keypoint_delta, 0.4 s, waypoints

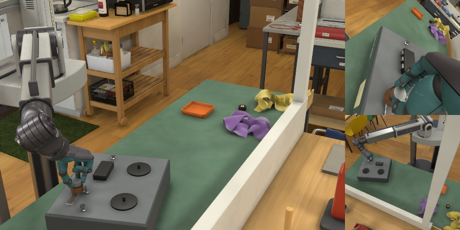R -269 654 974, 0 100 -1, 54 1 84, 18, tips 15 31 122, 24 64 123, 6 64 123, -8 28 65, -17 31 56. Base. Camera 777, 0 43 90, 100 1 0

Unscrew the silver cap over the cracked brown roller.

R500500499500500497500500507t500499500i499501500m500501500r500500501l501500501 B500500500
